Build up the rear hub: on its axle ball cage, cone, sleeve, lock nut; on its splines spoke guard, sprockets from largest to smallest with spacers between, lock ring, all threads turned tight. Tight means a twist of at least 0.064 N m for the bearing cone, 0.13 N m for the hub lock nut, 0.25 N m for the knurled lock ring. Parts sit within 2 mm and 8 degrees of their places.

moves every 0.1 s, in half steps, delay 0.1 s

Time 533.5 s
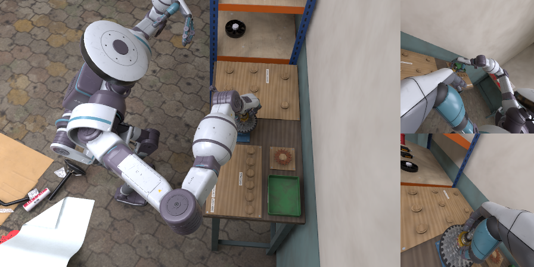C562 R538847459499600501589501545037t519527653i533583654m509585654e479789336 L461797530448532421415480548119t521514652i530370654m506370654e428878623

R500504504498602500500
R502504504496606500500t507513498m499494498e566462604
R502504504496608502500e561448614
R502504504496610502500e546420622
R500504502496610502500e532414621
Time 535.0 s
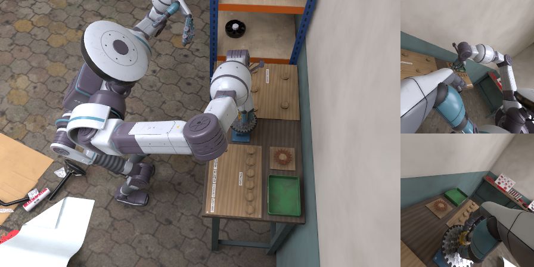C562 R538847459501600499512499401037t523528653i534583655m509587654e497759386 L461797530448531421415480548119t521514652i530370654m506370654e428878623

R498506500502498500500t501500500i500499500m500499500
Rt500499500i500501500m500501500
Rt500499500
R500504502502494502500t500499500i500502500m500502500
R500504502500484502500t500499500m500502500e495494493
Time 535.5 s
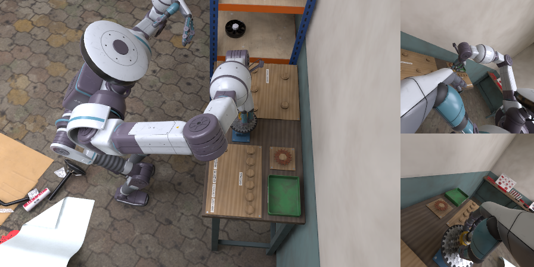C562 R537847459501600500513500401039t524527653i534584655m509588654e497760386 L461797530448531421415480548119t521514652i530370654m506370654e428878623

R500504500500464500500t500495500i500505500m500506500
R500504500500432500500t499496500i499510500m500507501e481492455
R500502500502406500500t498496500i499510500
R500498500502396498500t498499500i499506499m500501500
R500498498502396498500t499500500i500500499m500498500e469546384
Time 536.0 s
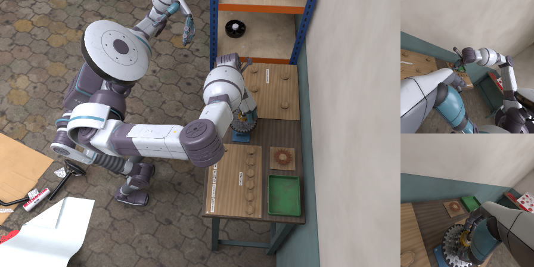C562 R538848460499600499556500417051t523522653i534594655m509595655e494759378 L461797530448531421415480548119t521514652i530370654m506370654e428878623

R500500498502396498500i500498500
R500502498502396498500i500498501e453552382
R500498500502396498500
R498498500502398498500t499501500i500499500e447552399
R500500498504406500500
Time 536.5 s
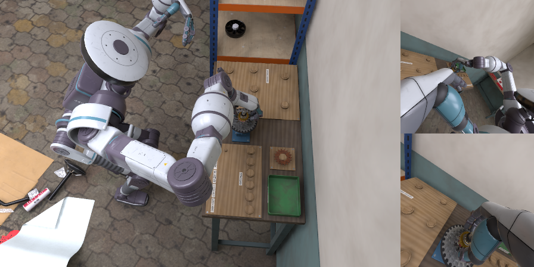C562 R538848460499600498600501498051t522522653i533594655m509593655e484770350 L461797530448531421415480548119t521514652i530370654m506370654e428878623

R502500498504414500500e461542435
R502500498504422500500
R502498498504428500500
R502500498504430500500t500501500
R502500500504432500500e502542486
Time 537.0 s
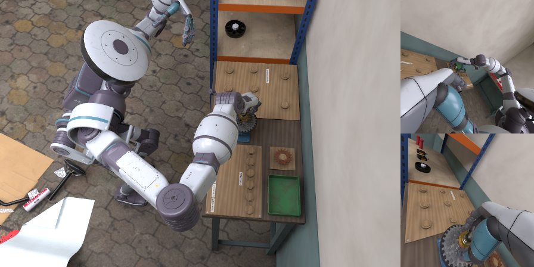C562 R537848460500600498573501568050t521522653i534593655m509593655e476781335 L461797530448531421415480548119t521514652i530370654m506370654e428878623

R502500500502432500500
R502500500502430502500
R500502500500426502500
R500502498500420502500e541556529
R500502500500414502500
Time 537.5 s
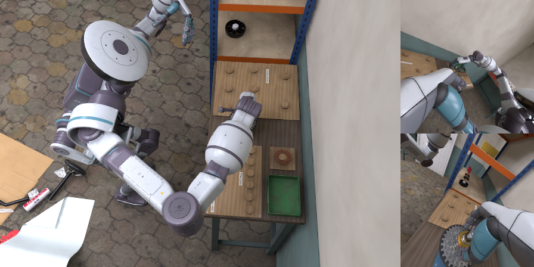C562 R537848460501600499510501599050t521523653i534593655m509593655e482797337 L461797530448532421415480548119t521514652i530370654m506370654e428878623

R500500502500404502500e559544561
R500502502500416502500
R502500502500454502500
hold
hold
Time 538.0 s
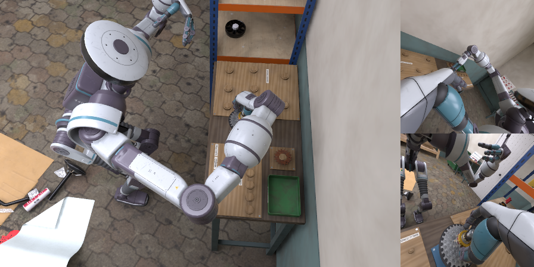C562 R538848460501600501451500587050t521523653i534593655m509593655e492804347 L461797530448531421415480548119t521514652i530370654m506370654e428878623

hold
hold
Rt500501500i500499500m500498500
Rt500505500i500495500m500495500
Rm500495500
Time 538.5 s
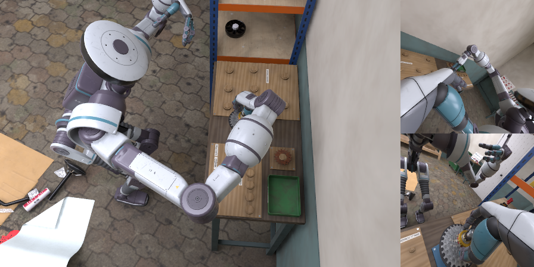C562 R537848460500600500450500587049t521523653i534593655m509593655e492804347 L461797530448531421415480548119t521514652i530370654m506370654e428878623

Rt500500499i500495500m500495500
Rt500499500i501500500m500495500
Ri500501500m500495500
Rt500503500i500498500m500499500
Rt501508499i499496499m500499499
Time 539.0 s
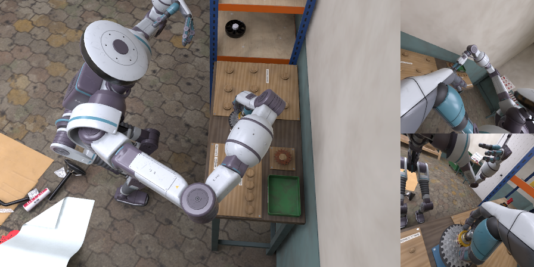C562 R537848460500600500450500587044t521524653i534590655m509586655e492804347 L461797530448531421415480548119t521514652i530370654m506370654e428878623

R500500500500504500500
R500502500500540500500i500496499m500497499e475480471
R500502500500580500500
R498500498500592500500i500498500e441458437
R498502498502586500500
